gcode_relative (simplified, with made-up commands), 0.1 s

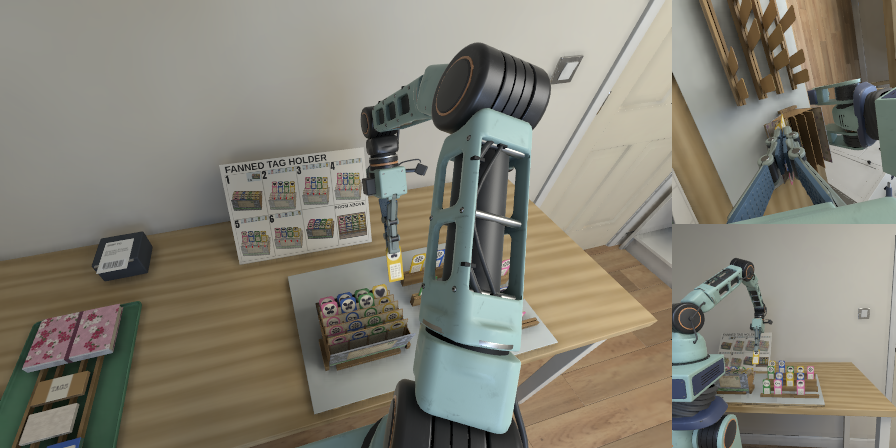R 446 -144 214, -53 0 -85, -85 1 53, 0. Base. Head -15 45. Camera -2 114 782, 68 -18 -71, -26 -97 0

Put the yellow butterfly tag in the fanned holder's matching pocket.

G91 G1 X-5.7 Y6.0 Z-9.4 A-0.1 B0.4 C0.1 S0.0
